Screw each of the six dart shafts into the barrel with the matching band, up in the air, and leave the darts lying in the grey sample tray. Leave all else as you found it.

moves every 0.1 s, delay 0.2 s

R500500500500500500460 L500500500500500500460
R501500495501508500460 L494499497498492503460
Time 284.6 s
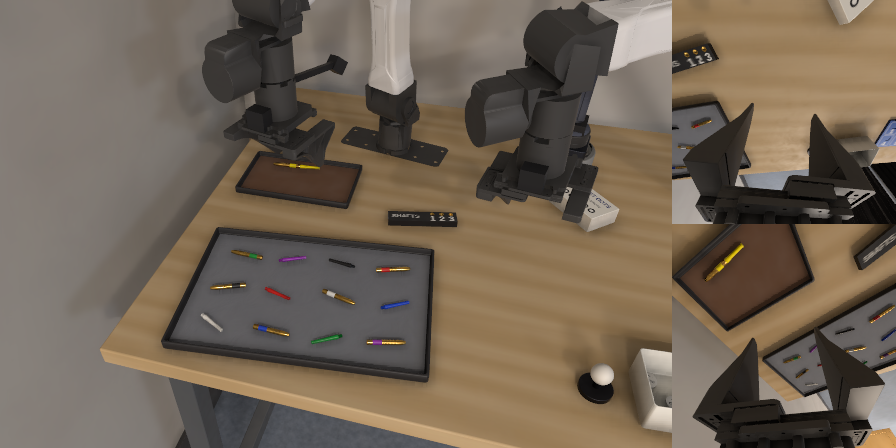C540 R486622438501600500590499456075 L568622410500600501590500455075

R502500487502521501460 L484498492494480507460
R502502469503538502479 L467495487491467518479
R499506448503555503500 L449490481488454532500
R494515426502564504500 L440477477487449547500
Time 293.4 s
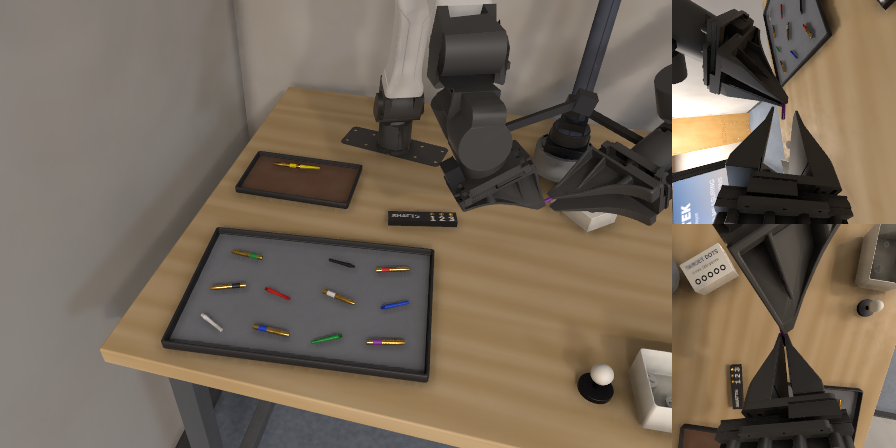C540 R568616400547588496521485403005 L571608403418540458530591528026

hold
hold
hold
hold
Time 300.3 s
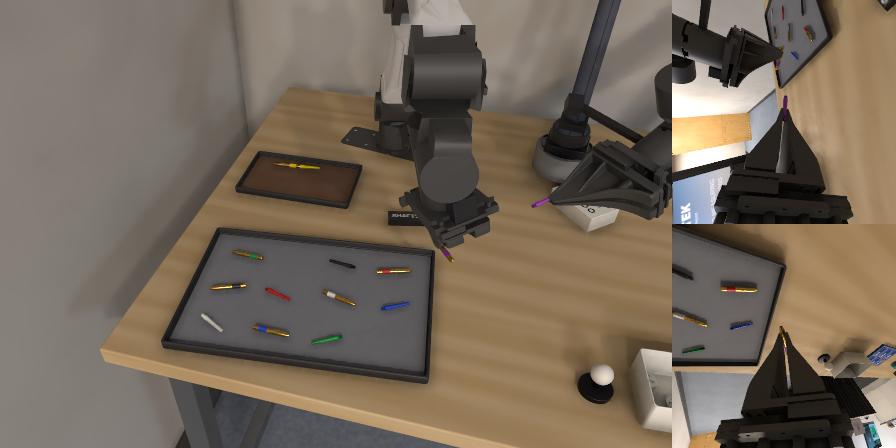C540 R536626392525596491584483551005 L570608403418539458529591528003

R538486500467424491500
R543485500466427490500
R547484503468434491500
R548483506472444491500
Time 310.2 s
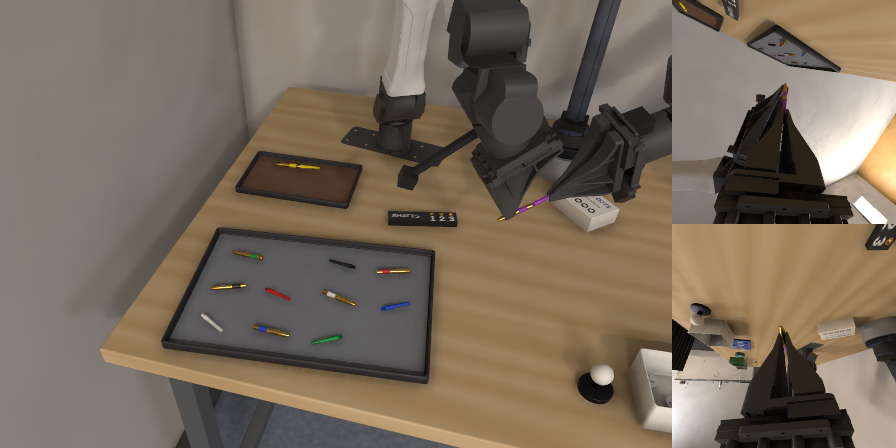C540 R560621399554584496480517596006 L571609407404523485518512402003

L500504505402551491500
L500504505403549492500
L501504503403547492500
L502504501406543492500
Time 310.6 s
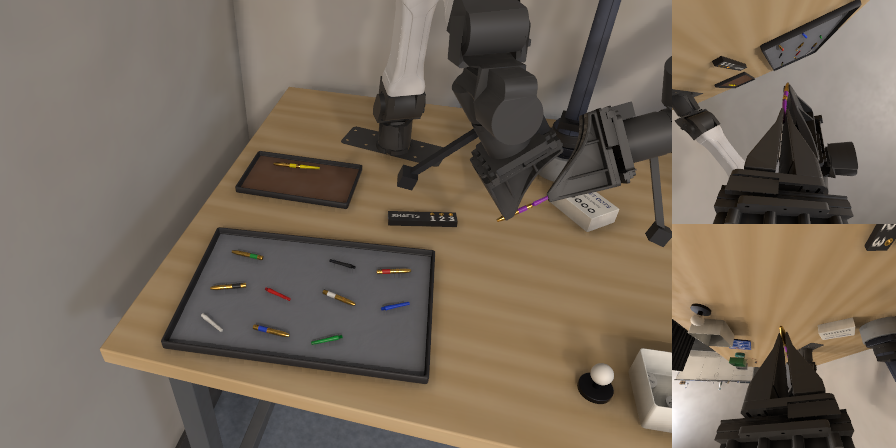C540 R560621399554584496480517596006 L571609407404527504480439424003

L502503499424534493500
L502503498445524494500
L502503499465515495500
hold
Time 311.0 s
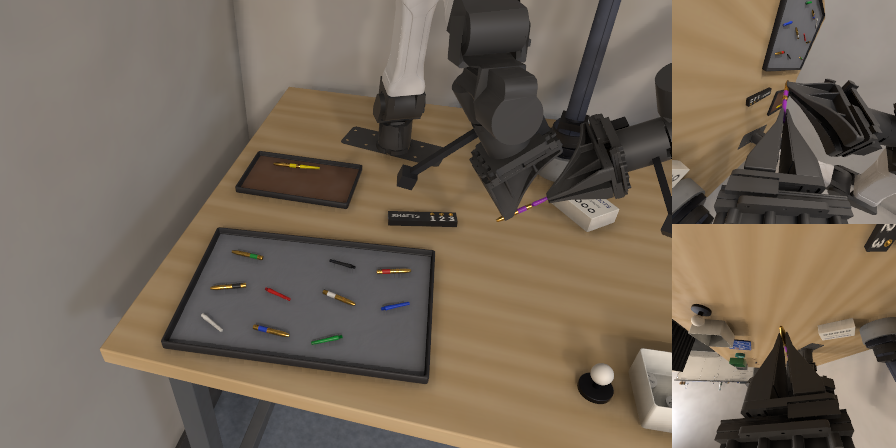C540 R560621399554584496480517597006 L571610407408539511461408496003

L501502499489504497500
hold
hold
L499499502520493501513
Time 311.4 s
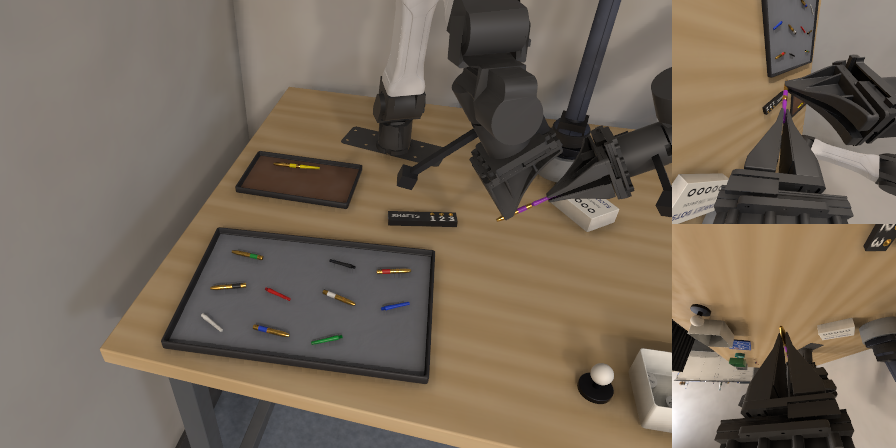C540 R560621399554584496480517597006 L571610406411544510460412526003

L498495505543486503500
L497494506564477505500
L496491506580469508500
L495487506588464510500
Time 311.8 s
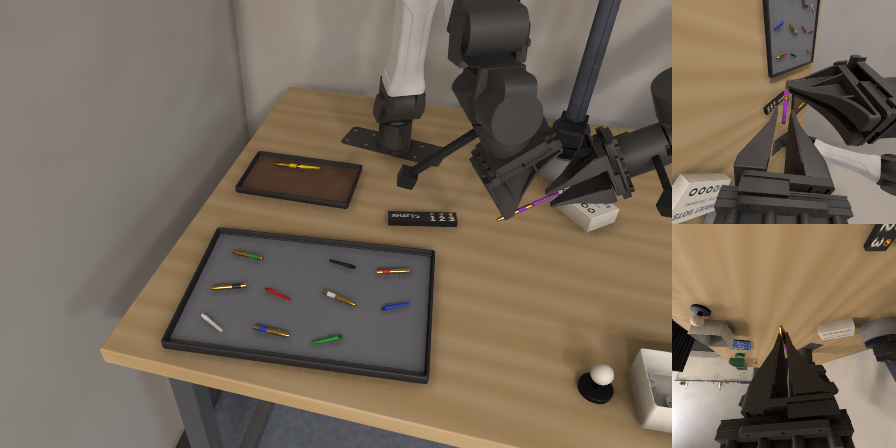C540 R560621399554584496480517597006 L571611406411544510459412522016

L495486505593460511500
L495486504596457511500
L496486502598455512500
L496487501599453513500
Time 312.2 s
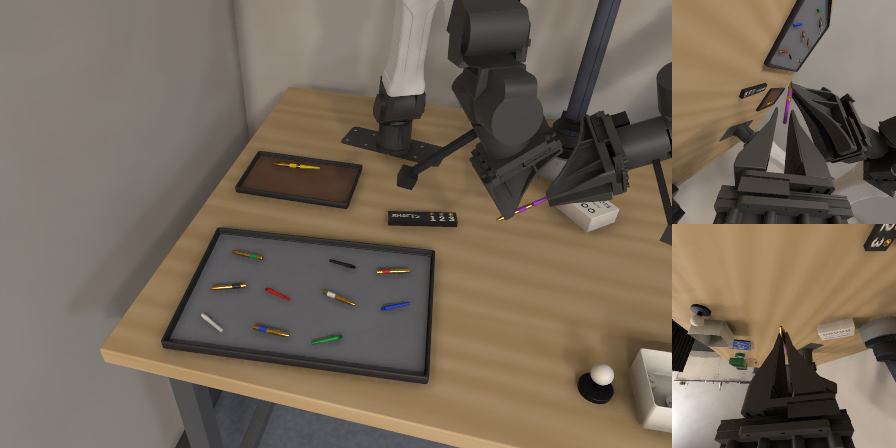C540 R560621399554584496480517597006 L571611407407536511463414466016

L496487499600451515500
L497491498600449515500
L498495496600448515500
L499497495599447515500
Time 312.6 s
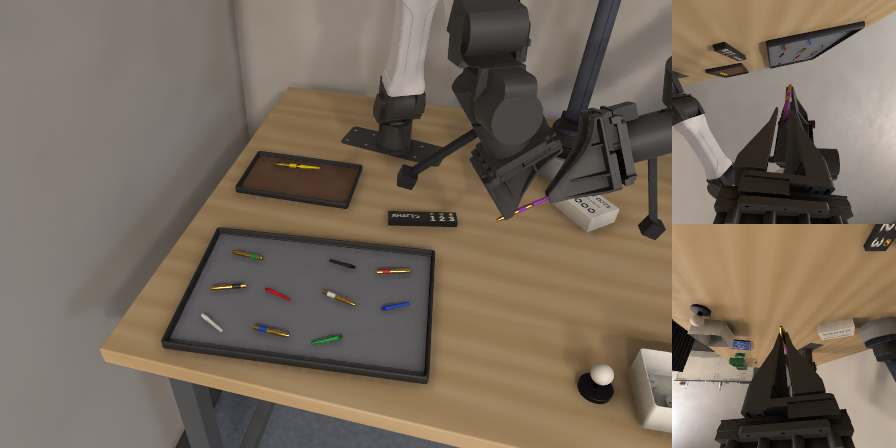C540 R560621399554584496480517597006 L571610408403525497496472404016

L499498494599447517500
L500500493598448517500
L501501492597450518500
L502502492597451518500
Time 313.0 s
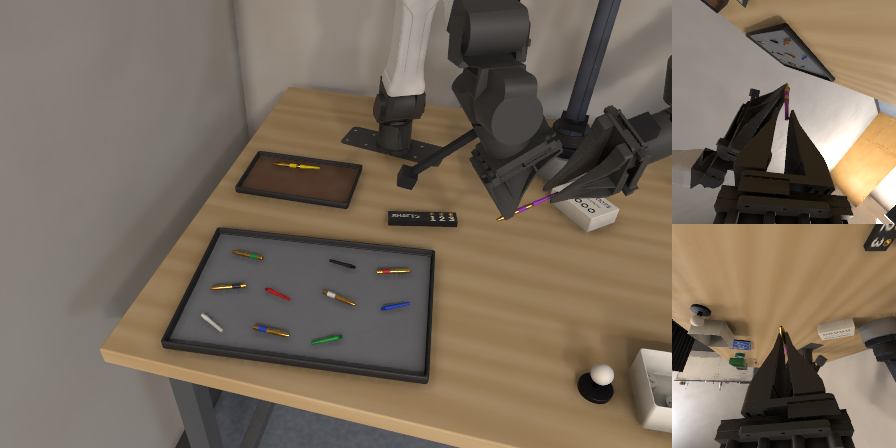C540 R560621399554584496480517597006 L570609408406525477533549419016

L502503493593454518500
L502503496576464514500
L502503498556475510484
L501502499
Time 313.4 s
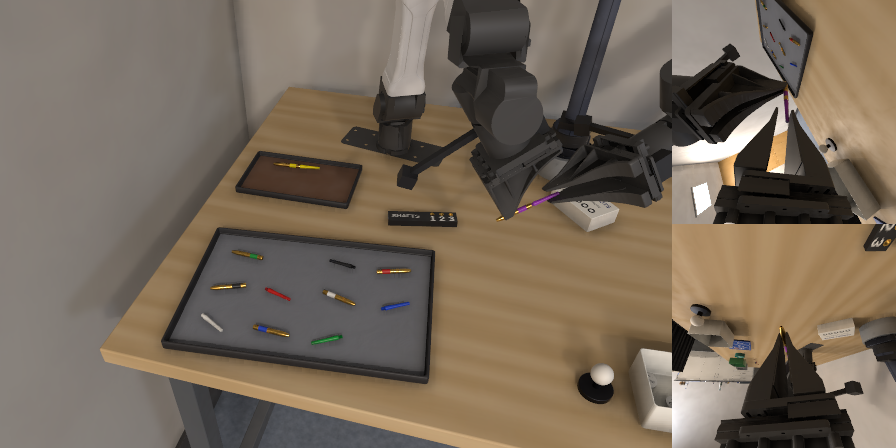C540 R560621399554584496480517597006 L570609407413535465540591491016

L501501500517493503500
L498496499490504499500
L497493499463515495500
L496492500440525491500
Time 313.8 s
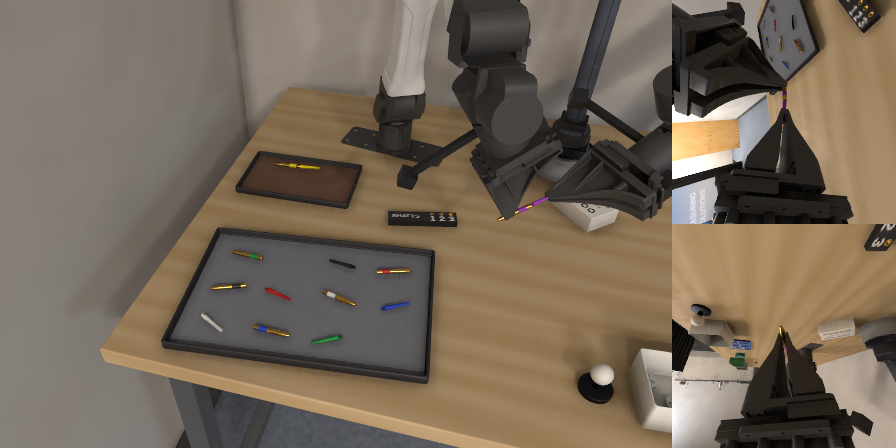C540 R560621399554584496480517597006 L570609406417543465531588535003

L496491502423534488500
L496491503413539487500
L497491503407543486500
L497491504403546486500
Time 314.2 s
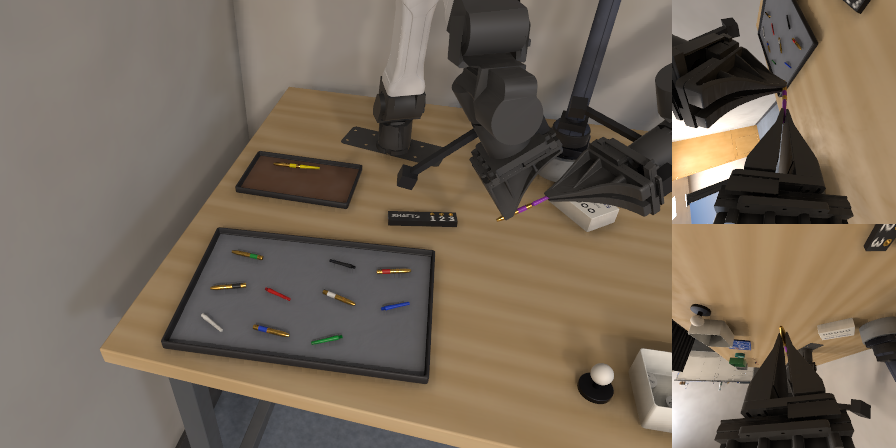C540 R560621399554584496480517597006 L570609406415538464538592507003

L497492504401548487500
L498493504400550488500
L498495505399551489500
L499500505400552489500
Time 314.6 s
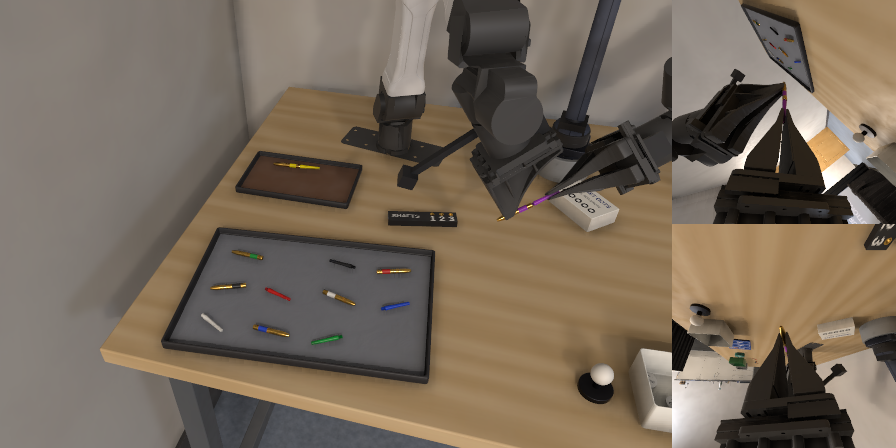C540 R560621399554584496480517597006 L570609407408527472539564434003

L500504506400553489500
L501505506401553490500
L501505505401552491500
L501506505402550492500
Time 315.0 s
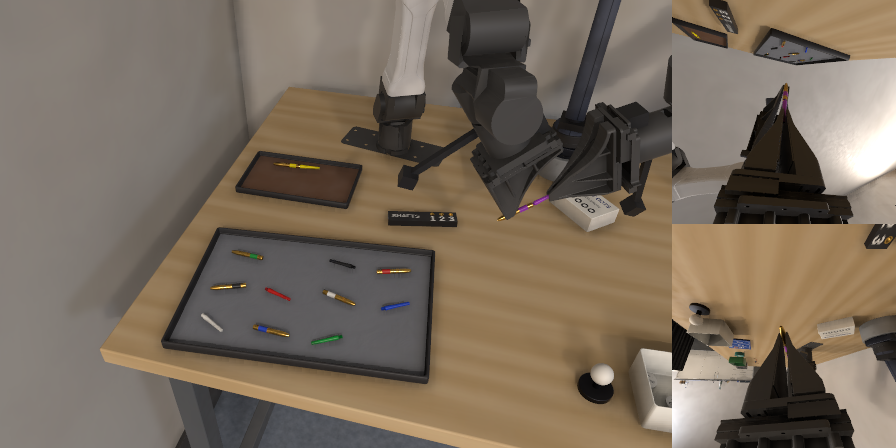C540 R560621399555584497480517597006 L571609407403522491508492401003

L502506504403549492500
L502506502403547492500
L503505501406543492500
L503505499424534493500
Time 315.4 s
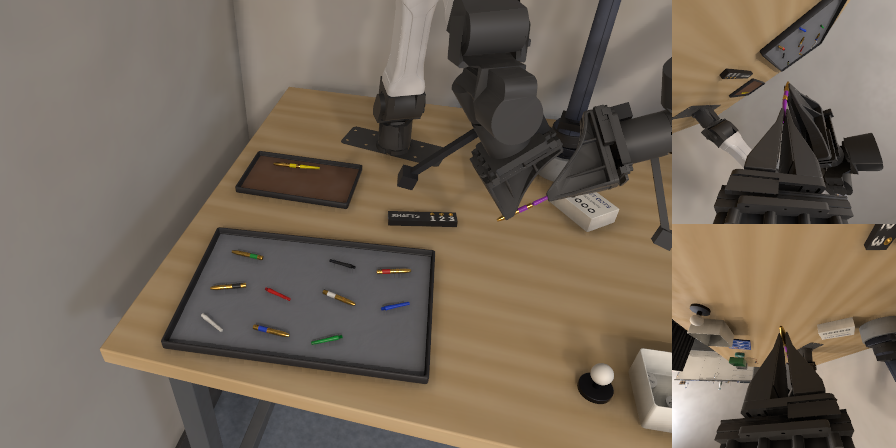C540 R560621399554584496480517597006 L571610407405529508472426439003

L502504499445523494500
L502504499
hold
hold
